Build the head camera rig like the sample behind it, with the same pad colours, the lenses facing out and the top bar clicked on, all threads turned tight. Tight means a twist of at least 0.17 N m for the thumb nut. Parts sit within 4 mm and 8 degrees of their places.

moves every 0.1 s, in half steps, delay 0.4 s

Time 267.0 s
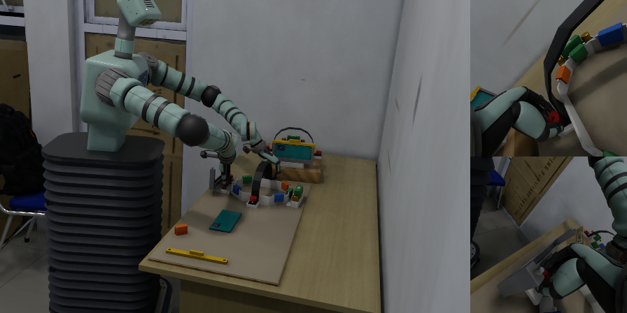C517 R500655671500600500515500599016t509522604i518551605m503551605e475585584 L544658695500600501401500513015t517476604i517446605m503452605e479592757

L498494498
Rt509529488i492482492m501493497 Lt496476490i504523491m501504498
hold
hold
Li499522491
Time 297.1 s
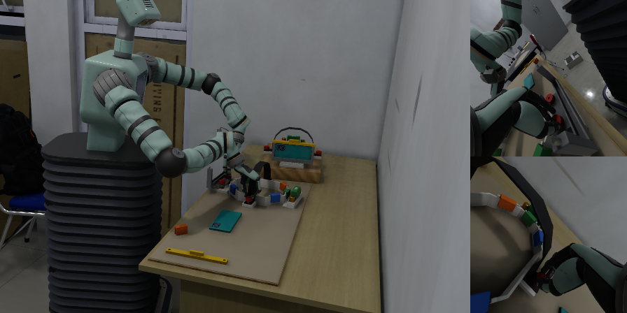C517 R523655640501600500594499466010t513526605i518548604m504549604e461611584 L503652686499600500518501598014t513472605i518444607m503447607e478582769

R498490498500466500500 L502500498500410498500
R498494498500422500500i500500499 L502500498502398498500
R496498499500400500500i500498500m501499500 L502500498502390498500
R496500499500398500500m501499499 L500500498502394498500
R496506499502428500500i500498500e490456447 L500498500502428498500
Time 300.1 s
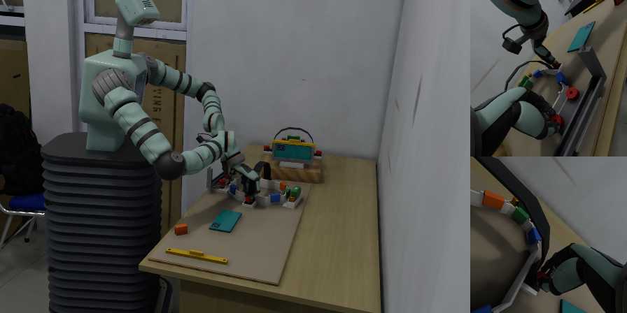C517 R523655640500600500583500444011t513527605i518551605m503551604e460615589 L503653685500600500430500571011t512472604i517449605m504449604e473592772

R498494500500448500500m500500501 L501514506502568500500t502500501i500499500m500496504e497544490
R498496502500434500500m500499499 L499512504500568500500m500494504
R500500502500418500500 L499502504498546502500m500494504
R500500500502406500500 L498490502t500501500m500493504
R498502498502432500500 L498488500502480500500
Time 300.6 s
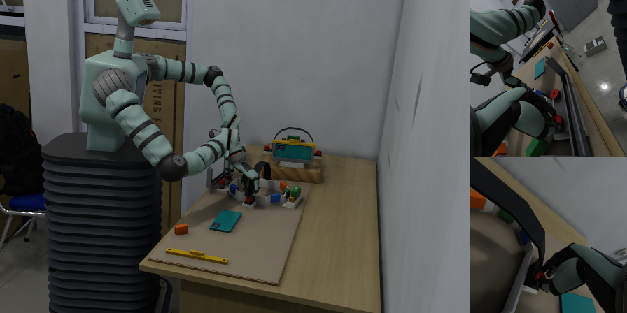C517 R522654640500600500580500440012t513527605i518551605m503553606e460618595 L503653685501600500494500600010t513473604i518449606m504451604e480574769

R496506499502472500500 L498492500502446498500t499501500
R496512501500496500500 L496496503500428500500t499500500i500501500m500502499
R496512501500526500500 L494498501498428502500m500504498e496490513
R498512500502554502500m500502502e506532542 L495500497498430500500m500504498e478556526
R498512500500570502500e509540559 L502502498500426500500
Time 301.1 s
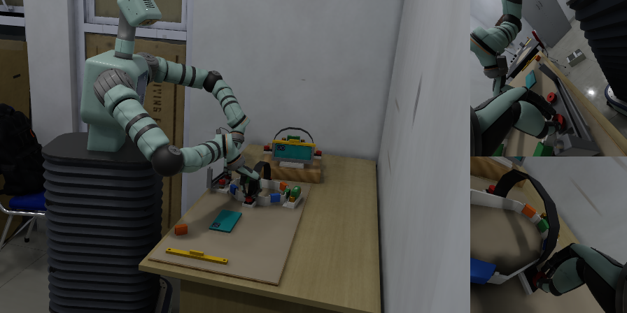C517 R523655640500600500600500499011t513527605i518551605m503550604e458607577 L503651686500600500514500599014t514473605i518448606m504445608e479579769

R498512500500586502500 L504500499500412500500
R498510500502594502500 L502500500500398498500
R496502501500564500500m500502503 L504500499502392498500
R496490501500522500500 L504500497502394498500
R496490501500466500500m500502502 L500508498502432498500
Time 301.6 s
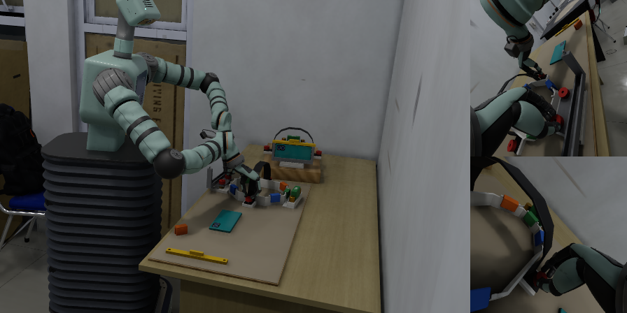C517 R523655640500600500592500461011t513527604i518551605m503551604e459612584 L502652686499600500442499582012t513473605i518449606m504449606e476582773

R496496499500420500500m500501500 L498516498502480498500
R496498499500400500500m500499499 L494516501502536500500
R498500500500398500500e497432410 L494514503502582502500m499497501
R500508502502432500500m500499499 L495516505502604502500
R500514500502478500500 L497516505502608502500m500497502e516424528
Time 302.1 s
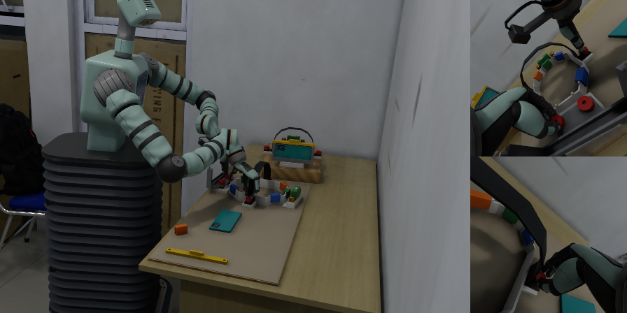C517 R523654640500600500584500446012t512527605i518551605m503553607e459619594 L504652685500600499401500516011t512473605i518449606m504450604e473600764

R500514500502520502500 L499514506500596502500t501502500m500496502
R500514500501550504500 L501514506498578502500t502503500m500496503
R500514500501564504500 L501514504500570502500t502504501
R498514500500568502500i501502501m500502501 L505514503502566500500t503504501i499500499m500495504e517476475
R496514501500568502500i501503501 L505512503502566498500e499534492
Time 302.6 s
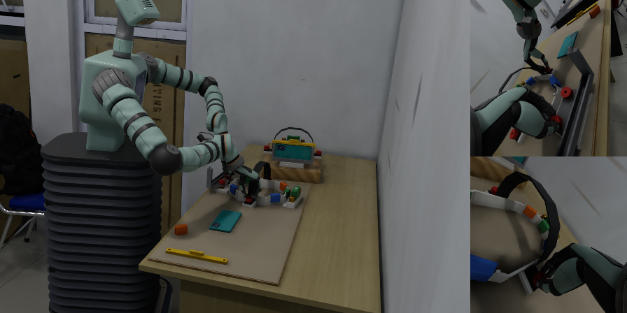C517 R522655640501600500600499499011t512527605i517550605m503551605e458607577 L502653685500600500442500582009t511471604i518448606m503450603e475586772

R498514500500568502500t500501500 L503512504500568500500m500493505
R498508500500552502500i500503501m500502501 L501504504498554502500t500504502m500492505
R498494500500526502500 L500492502498526502500m500491505
R498490500500492502500i500504501m500502502e504490489 L500488500500492500500t499501501m500491505
R496492501500458502500i500502501m500501501e508466446 L500490498502458498500t499498499i501501500
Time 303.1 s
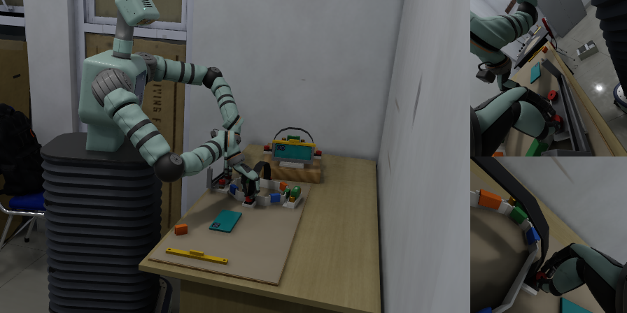C517 R522655640501600500586499449011t513527605i518550605m504551605e459617591 L503653686501600501497499600009t514472604i517448605m504452603e480575768

R494494499500438500500i500499500m500499500e505456428 L498494498502436498500
R494496499502434500500m500499499 L494496499500432500500m500503498e506454497
R498498498502434500500 L491498497498434502500m500505497e490516516
R498498500500436500500 L498498498498436500500m500505497e474572530
R498502502500442500500 L502500502500430500500
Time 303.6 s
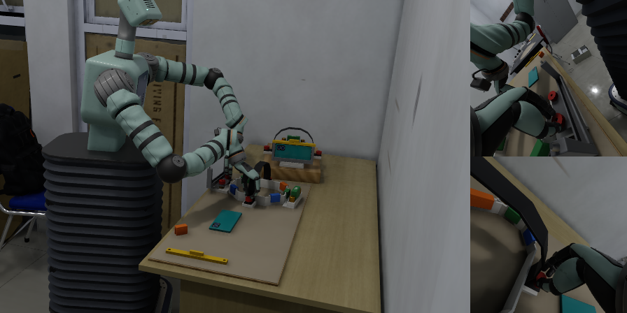C517 R523655640500600500584500446013t513528605i518554606m504553606e459619594 L504652686500600501500499600016t513474605i518449605m504443609e480576769

R498508500502466500500 L502500502502412500500
R498514498502498500500 L502502498500398498500
R498514498500546502500 L502500498499392496500
R498512498501588504500 L502502500502400498500
R500512500502606502500t500499500m500501502 L502512500502440498500
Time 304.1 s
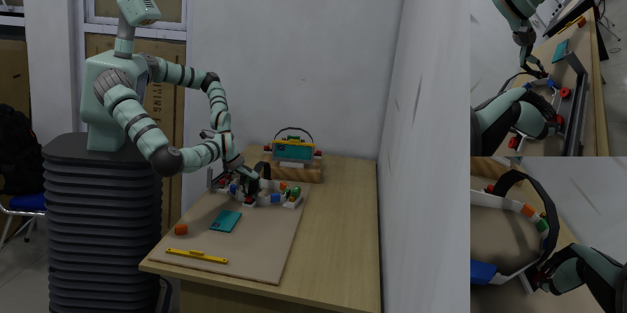C517 R522655640500600500600500500011t513528605i518552606m504551605e458608578 L503652686498600501439499579012t513473604i518449605m504448606e476581773

R500510500500598500500 L500518500502492500500
R496498501498558500500e498534569 L498516500502548502500e502474526
R496490503498510500500 L496514503502588502500e505446548
R500490500500456500500m499502502 L494514503502606502500e507434544
R500494500502420500500m499500500 L494514503500606502500i500500501e513428522
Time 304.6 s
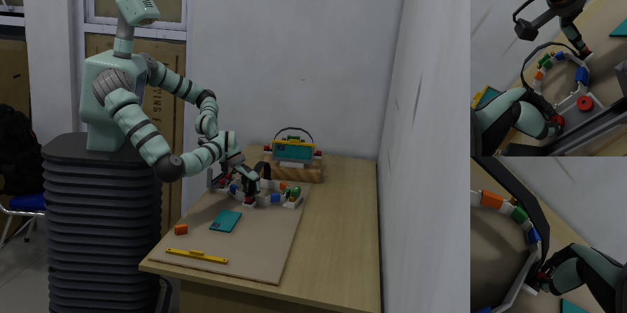C517 R523655640500600501582500443011t512527604i518552606m504550604e458617590 L503653685501600499401501516011t513473604i518449605m504450604e474599764

R498498498500420500500m500499499 L496514503500586502500m500497503e520430501
R498498498500432500500 L496514503500568500500t500500501e525436480
R498498498502440500500 L497514505500562502500e529432461
R500500498502454500500 L501514506502558500500t501500501i499499500m500495504e523454462
R498504500502476500500 L505514505502556498500t502501501m500494504e504516487
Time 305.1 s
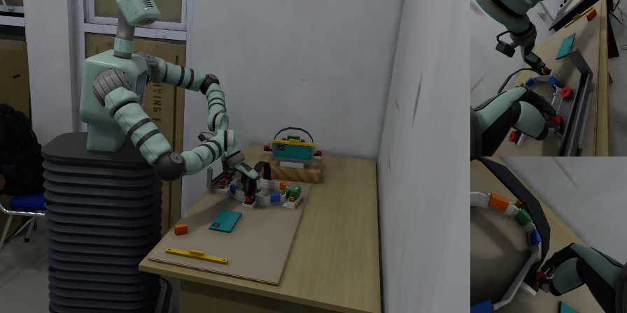C517 R522655640500600500593500463012t513527604i518552606m503552606e459615588 L503653685500600500444500583010t512472604i518449605m504451603e476583772

R500508502 L503514504500558500500e492558501
R500512502500502502500 L503514504498558502500m499492504
R500514502500532502500 L501504504498542502500
R500512502500574502500 L500492502t500502501i501500500m499491505
R498512500500586502500m500502502 L502488500500486500500i501501500m499491504
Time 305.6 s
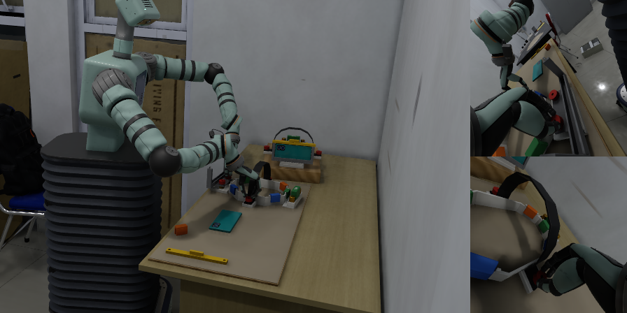C517 R522655640501600500600499502012t513527604i518552606m503552605e458607577 L503653685501600501492499600009t513472604i517448606m504452604e481571767

R496510501500576502500m500503503 L502492498500456498500t500501500
R496510501500566502500t501502500m500504503 L500496498502442498500m500500499
R496510501500554500500i499502500m500504504e498532565 L500496500500440500500t499499499m501505497
R496504501500532500500m500504504e500516538 L496498499498446502500e502480500
R496498501i500502500m500505504 L495498497498450502500m501504498e482550531
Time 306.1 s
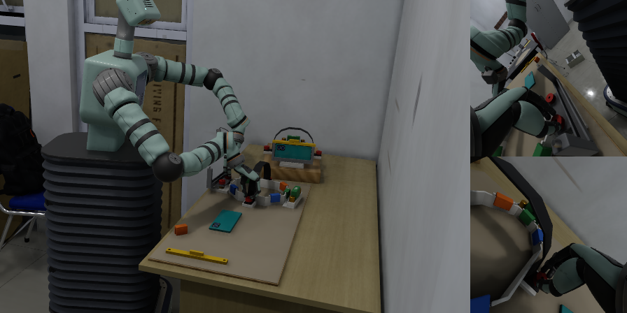C517 R523656640500600500590500456011t512526605i518550605m503549603e458615587 L503652686500600500511500599015t513473605i518448606m503444608e480576767

R498494500 L502498498500448500500
R498490500500494500500i501500500 L502498502500442498500m500501500
R498492500500456500500t500499500i500499500 L500500500502422498500
R496498499500416500500m500500499 L500500498500402500500
R495500497502398500500m500498498 L499500496500394498500
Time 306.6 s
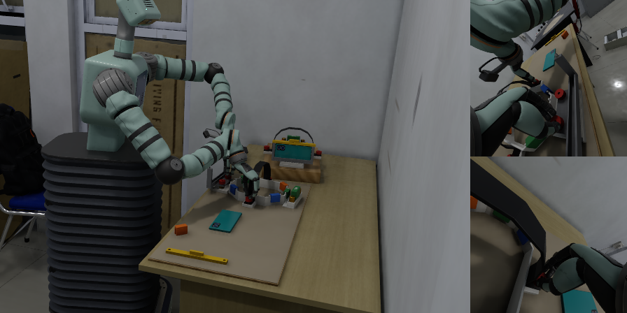C517 R523655640500600500571500430011t513528605i517552605m504550606e458622600 L503652686499600500460500592012t512472604i518449606m504448605e480570769

R495500497502402500500m500497498 L497502496500398498500
R498508498502438500500 L498500498500436498500
R498514500502484500500
R499514504500540502500e505526532
R499512504500584502500e509552573 L498500502502500500500
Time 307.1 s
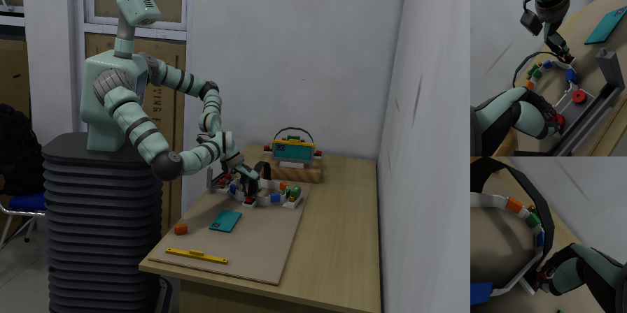C517 R522655640500600500599500484012t513527605i518551605m504553606e458613583 L503652686499600499406500533011t512472604i518449606m504449605e476590768

R498512502500604502500t500501500m500501502e503568601
R498510502500600502500i500501501m500502502e497564612
R496500503500562500500t501501500i500502501
R496490503500516500500
R496490501500462500500m500502502
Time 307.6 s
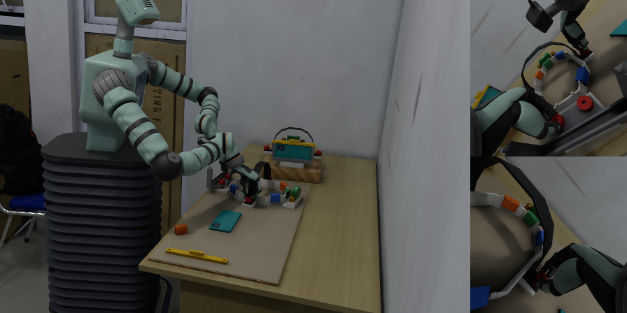C517 R523656640500600500596500471011t512527605i517550605m504550604e458614584 L503652686500600500401500515011t512472604i518449606m504449605e476596763

R496494501500418500500m500501501
R496498499500398500500i500499500m500499500
R496498499500400500500m500499499
R496496499502438500500e498456446
R498496500502478500500
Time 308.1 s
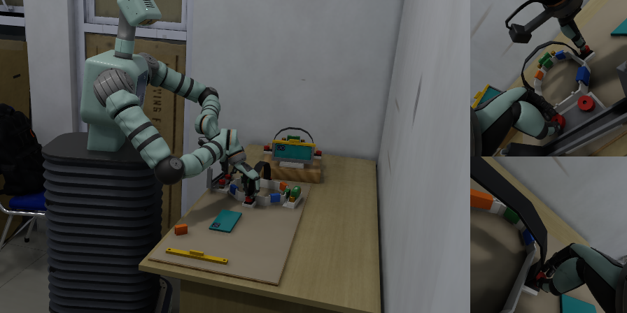C517 R523655640500600500585500447012t513527605i517552606m503553606e458621595 L503652686500600500401500515011t512472604i518449606m504449605e476596763

hold
hold
R498506502 L498508500
R498514502500508500500 L498516500500508500500
R496514503500544502500 L496516501500546502500e500476526
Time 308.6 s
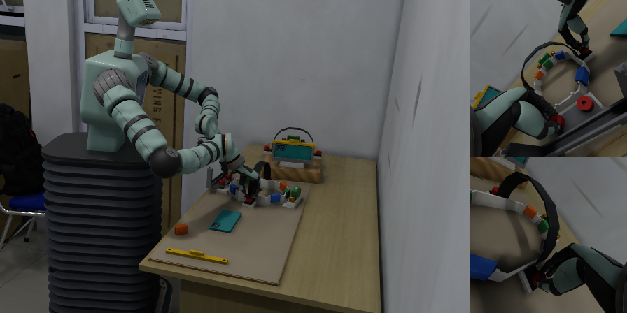C517 R522655640500600500600500502011t513527605i517551606m503552605e457608577 L503652685500600500401500515011t512472604i518449606m504449605e476596763

R498512500502584502500 L496514503501586504500e501450546
R500512502500602502500t500499500i500500499 L497516505501604504500t501501501m500498502e505438544
R498512502500600502500 L497516505500604502500e511430523
R496506503500562500500 L497514505498584502500t502502501
R496502501500522500500m500500502 L498514502498560500500i500500499m500497503
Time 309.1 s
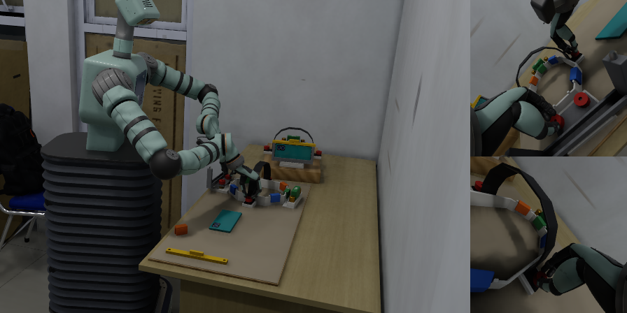C517 R522655640500600500598500479011t513528604i517551606m504552604e458611580 L503653685501600500407500538010t512472604i518448606m503450604e476593765

R498496500 L496514503500548500500
R498492500 L494514503502546502500m500496503
R498490500500494500500 L499514504502546502500t502503501i500501500m500495504e521454454
R498492500500474500500 L501514504502546500500e503518491
R498496500500458500500m500500499 L501514504500546498500t502504501e490564516
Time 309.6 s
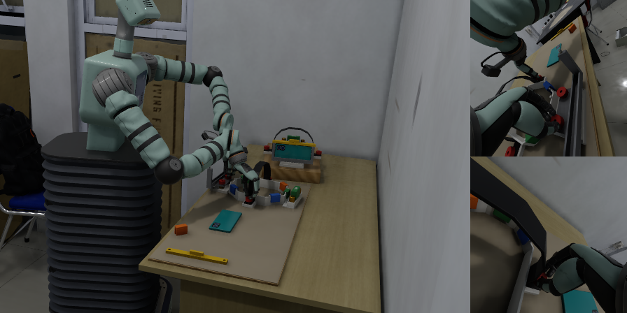C517 R523655640500600500571500430011t513527604i518551605m504552605e457623600 L503653685500600499456501590010t512472604i518448605m504450604e479574770

R498498502500454500500 L499514504500548500500m499493504e488572514
R500498502500452500500 L499514504500548502500m499492504e492562501
R500500500500434502500 L499502504500532502500m499491505
R500502500500414502500 L499490504t499505501m499490505
R498502498502432500500 L498488500500484500500t499503500m500490504
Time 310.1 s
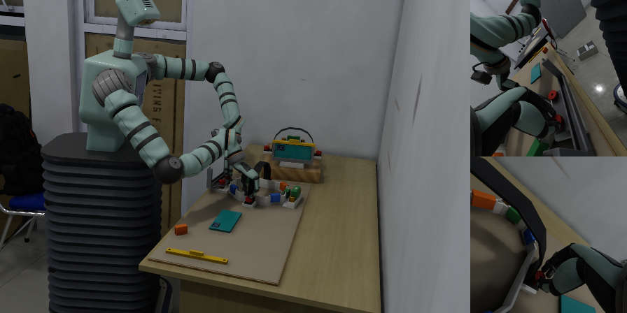C517 R522654640500600500582500443011t513527604i518551605m504551606e458620594 L503653685500600500498500600009t514472604i518449605m504452604e482569765

R496504499502472498500 L498494498500456498500t499499500
R496508501 L496498501502442498500m501502498e513426478
R496512501500506502500 L494498501500444500500m500506497e516418461
R496512501500520502500m500501501 L494496499498452502500t499498499m500506497e500486500
R498512500500534502500 L495498497498458502500e484556541
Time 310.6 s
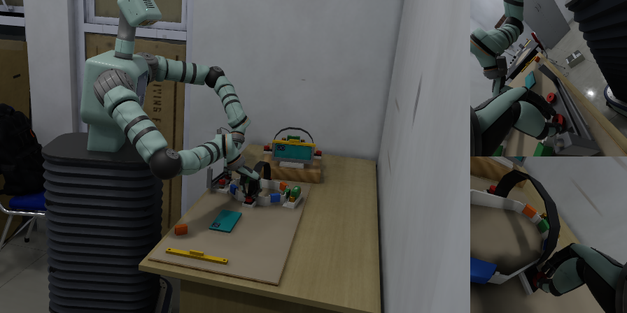C517 R523655640500600500600500500011t513527604i518551605m504551605e457610578 L503652686499600500516500599017t514476605i518449605m503444608e481574766

R498512500500540502500m500500502 L502500502500456500500e477578546
R498512500500542502500i500500501 L504500501500456498500
R496512501500546502500 L502498500500456498500
R496512501502566502500m500501503 L500500498500434500500
R496510501502586502500t501500501e497552600 L500502498500408500500
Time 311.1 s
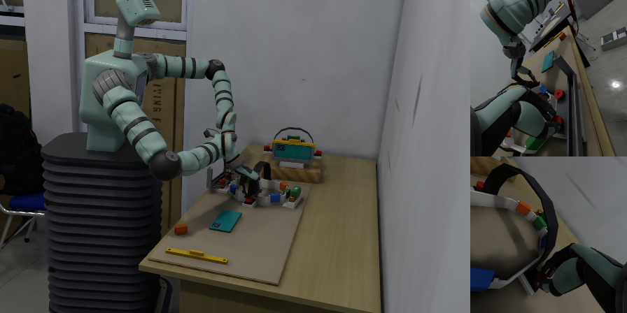C517 R523656640500600500599500486011t512527604i518551605m504551604e457612580 L502652686499600500465500594011t513473604i518449605m503448605e481567767

R496500501500564502500m500502503e498536579 L502500500500394500500
R494490503500522500500 L500500500500396498500
R496492501500466500500 L497508496502432498500
R498496498500420500500t500500499 L495514497502480498500
R496498499500400500500m500499498 L494514499502536500500i500499501
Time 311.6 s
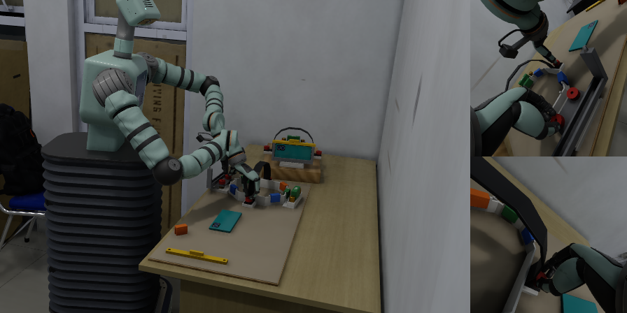C517 R523655640500600501575500434011t513527605i517551606m504551605e457622597 L503652686499600500415499553011t512472604i518449605m503448605e476585771

R496500501500400500500e498432403 L494514499500584502500t501500501i500498501e500456542
R500508500502434500500 L494514501501606504500e504436542
R502516500 L495516505502606502500t503501501e513428520
R500512500502508502500 L497514505500582500500t504502501e516438502
R498512500500526502500 L497514505500554502500i501497501
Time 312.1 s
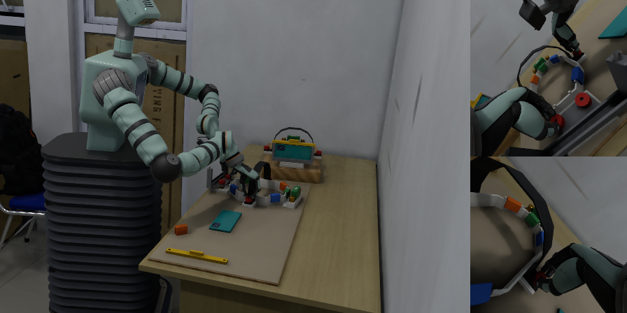C517 R522655640500600499598500482012t513527604i517551606m504552606e457615585 L503653685501600500406501535011t511472604i518450605m503448605e476593765

R498512500500534502500i500502500m500502502 L496514503500540502500t504502501
R498512498500536502500 L496514503500536502500t504503501
R498512498500536502500 L494514501501536504500t505503501i501497502
R498512500500538502500i501503500m500503502 L494514501502538502500t505504501e525436436
R498512498500542502500t500501501 L500514502504540497500t506504501e504506487
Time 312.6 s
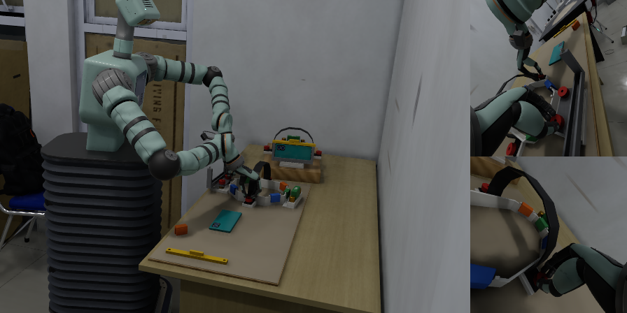C517 R522656640501600500600499493010t513527604i517550605m504550604e457611580 L503653685501600500452501588010t511471604i517449605m503448605e479575770

R498510498500550502500i501503501m499504503 L503514504502546498500t506504501m500502500e487578532
R498510500500554502500i500501501 L499514508500554502500i500494502m500501500e484590529
R498510500500552502500i499499500m499504503 L499514506500554502500e489570506
R498502500500536502500 L499504504500536500500i500494501e496536499
R498490498m500504503 L500490502t500502500
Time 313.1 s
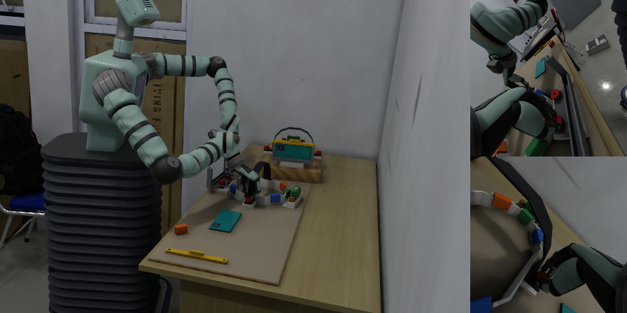C517 R523656640501600500589500455011t513527604i518552605m504550604e457618589 L503653685501600500490500599010t513473604i518451605m503448605e483563762

R498488498500486500500t500499500i500499500m500504503 L500488500500482500500t498499500
R496492501500458498500 L500490498500456500500t497498499i500499500m501503498
R494496501500444498500m500499499e507456426 L496496499502442498500t497498499i500503499m500501499e513422478
R494498499500444500500m500497498 L494496499502444500500e518410457
R497498496500452500500 L494496499498454502500i500503499e501476496
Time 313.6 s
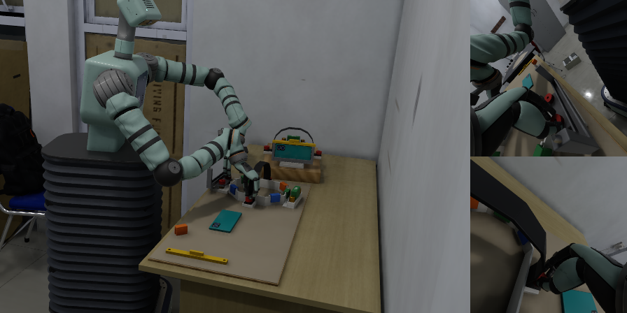C517 R523655640499600501573501432012t513528605i517552605m503553607e456625602 L503652686499600500519500598016t516475605i518446606m503447606e481576766

R500500498502460500500 L495500497498460500500m500499501
R501498504502464502500 L500500502500460498500e479572546
R498498502500464502500 L501498504500460498500
R496498501500464500500 L500498502500460500500
R496504499502472500500 L498500498500446500500
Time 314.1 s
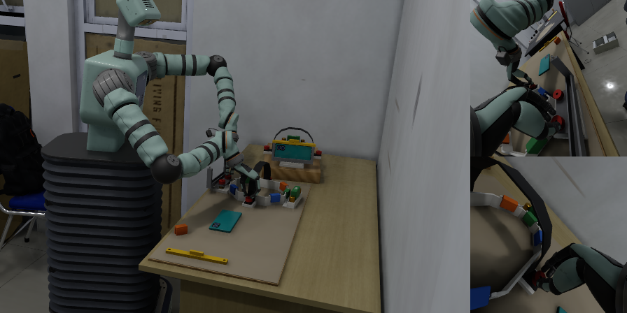C517 R522655640500600500596500472011t513527605i518551605m503552606e457616586 L502651685499600500473500596012t513473604i518448605m503449605e483562763

R498512498502486500500 L497502496500418500500
R500514500500520500500 L500502498500398500500
R498514500500568502500 L500502500500392498500e502566449
R498512500500598502500 L500506500500416498500
R500512500500606502500t500500499 L500514498502460498500
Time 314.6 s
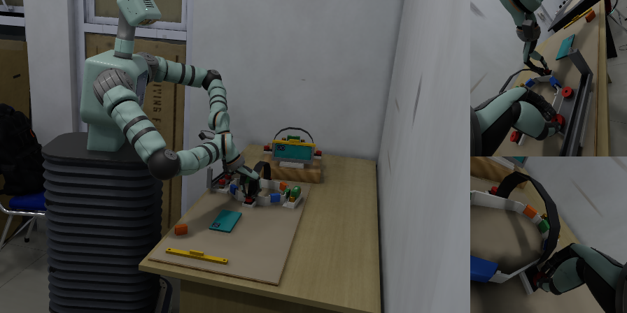C517 R522655640500600500600500502011t513527605i518551605m503551605e456610578 L503652686499600500433499574012t513473604i518449605m503448606e478578771

R498506500500584500500e495548600 L498516498502514500500
R496494501498542500500m500502502 L496516501500566502500
R496488501498488500500m500502502 L494514503500598502500
R498492500500436500500 L494516503502610502500t500499501e508428529
R498496498502418500500m500500499 L494514501502598502500t499500501m500497502
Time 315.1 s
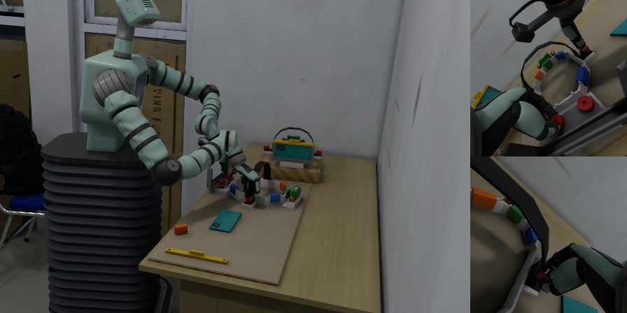C517 R523656640500600501583501444011t512527605i518551605m503550604e456622595 L504653686501600499401501515012t513473604i518449605m503450604e477593763

R497498496502434500500t500500501m500499499 L496514503500570502500m500497503e522430483
R500498500500450500500 L496514503498552502500e523434466
R500498502500454500500 L496514503500548502500m500496504e528424441
R500498500502456500500 L492518499500548502500t501501501m500495504e533394384
R500502498502470500500 L498516500498550498500e525378318
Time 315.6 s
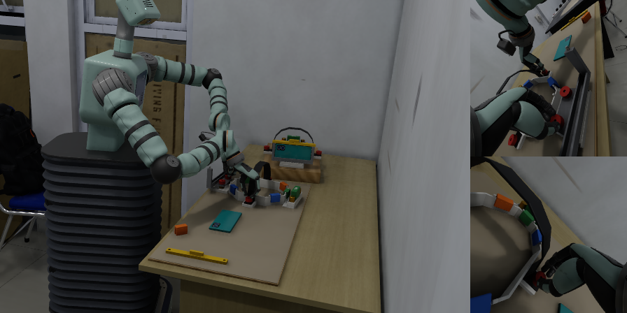C517 R522655640500600500594500467011t513527604i518551605m503552605e457618588 L503653685500600500447500585010t512472604i518448605m503450603e479577770

R497508496 L507514505499556496500t504500501m500493504e506420327
R500512498 L507514505502562500500t504500501m500491504e500488395
R502512500500516502500 L505508505502554502500m500491504e502514457
R502512502500558502500m500501501 L503496506502530502500m500490504e501506492
R500512500500594502500m500502502 L503490504500492500500m500490504e500498530
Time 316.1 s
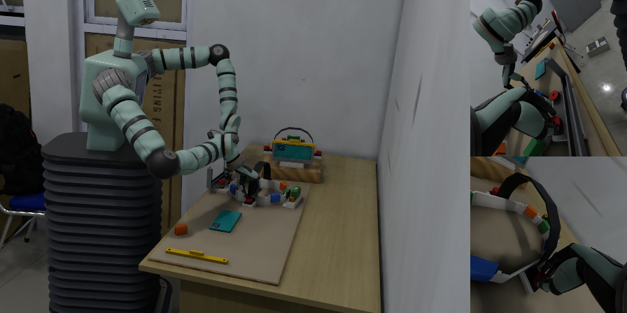C517 R522655640500600500600500502011t512527605i518551605m503551605e456610578 L502653685501600498491502600010t511473604i518449605m504452604e486549745

R498512500500606502500t500501499i500502501 L502490498498442500500e501512591
R496506501498590502500m500504503e496554610 L499496496498406500500t499500499m500497501
R496496501498550500500i500503501m500505503 L496498499500398502500m500504498e482618664
R496488501498504500500t500501500i500503501 L499498506502396502500m500506497
R496490499500450500500i500501500m500504502 L505496505502392498500
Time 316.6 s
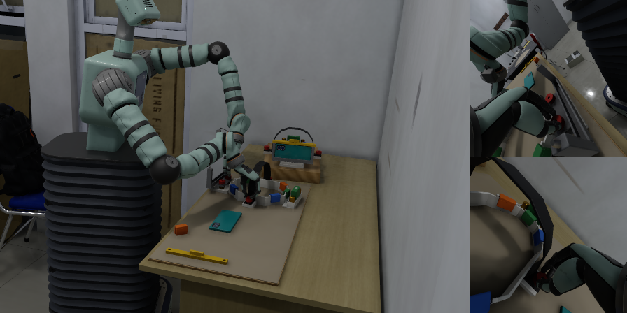C517 R523656640500600501590500456010t512526605i518549605m504549604e456618588 L503652686500600500511500599014t514473605i518449605m504444608e485545735

R496496499502412500500m500501500 L502496502502392498500
R495500497502396500500i500499500m500499499 L499498496500392498500m500502499e501568465
R495502497500406500500m500498499 L497500496500404498500
R498510498500446500500 L498500498502446498500
R500514502502496500500 L498500500502484498500
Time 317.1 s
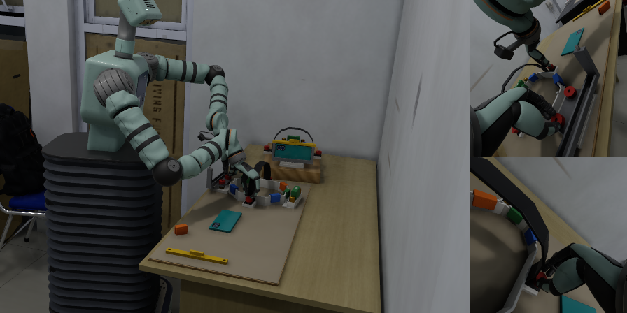C517 R523655640499600500587500451013t513527604i518552606m504553607e456623596 L503652686498600500423499564012t513472604i518449605m504447606e481572767

R498514502502552502500e502532540
R498512502502590502500t501500500
R498512502500604502500
R496508503500594502500m500502502
R496496503500554500500i500500499
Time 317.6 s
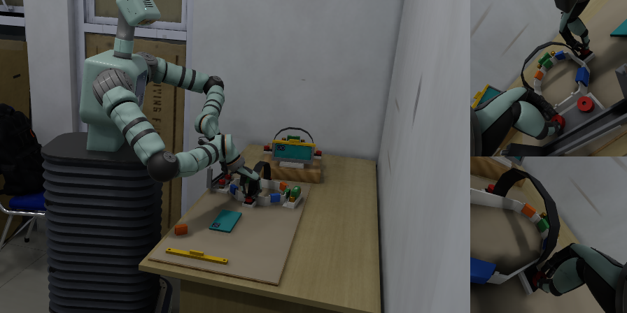C517 R523656640501600500600499499011t512527604i518551606m503550604e455612579 L503652685500600500401500515011t513472604i518449605m504448605e481583760

R496488503500506500500
R496490503500452498500
R496496501500412498500i500501500
R493500497500396500500m500499500e505426384
R496498499500406500500i500500501m500499499
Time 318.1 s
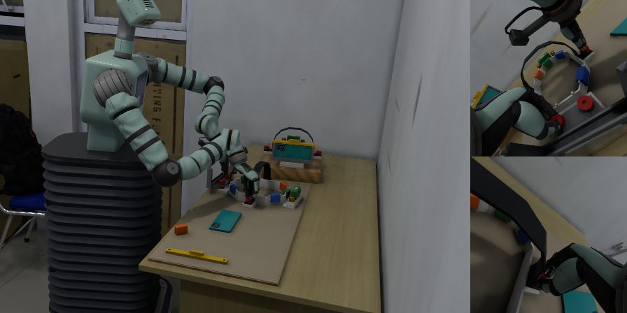C517 R523655640500600501573501431012t513527604i518551605m504552605e455625602 L503653686500600500401500515011t513472604i518449605m504448605e481583760

R498496500502446500500
hold
hold
L498498502
hold
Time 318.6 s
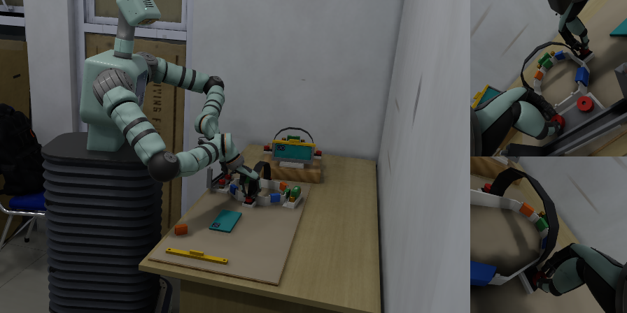C517 R522655640500600499600500495012t513527604i518552605m504552606e456612580 L503652685500600500401500515011t513472604i518449605m504448605e481583760

hold
Le487534510
L498498498e467578521
Le450604520
Le439610511
Le431608498
